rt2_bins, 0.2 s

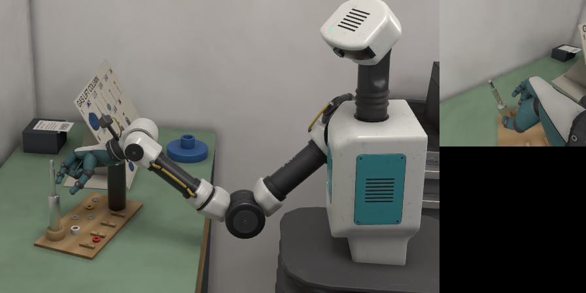R 698 -164 948, 49 51 -71, 72 -69 0, 32, tips 15 15 124, 15 79 125, 6 44 74, -10 40 66, -21 39 60. Base. Camera 282 1217 1692, 3 -91 -41, -100 -6 5

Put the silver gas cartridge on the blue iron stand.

0 135 132 119 128 128 128 184 128 133 128 128 125 128 128 128 128 128 128 128 128 128 128 128 128 128
